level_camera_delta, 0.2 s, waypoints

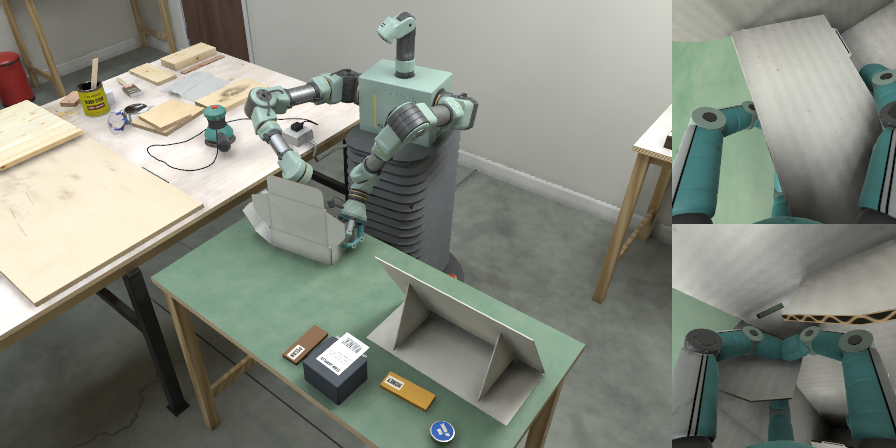R -215 1224 1484, -22 95 -23, 98 21 -6, 0, tips 0 -8 127, 5 2 127, -11 -1 137. L -33 1204 1415, -33 69 -65, -87 5 50, 52, tips 0 78 146, 8 -6 134, -12 -7 132. Base. Camera 1236, -3 62 79, 100 4 0

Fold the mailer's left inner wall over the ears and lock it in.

R498513504503501499513t500513492i484492485m535488464 L499501500500500500478t500466504i479514477m521512481 B500499500
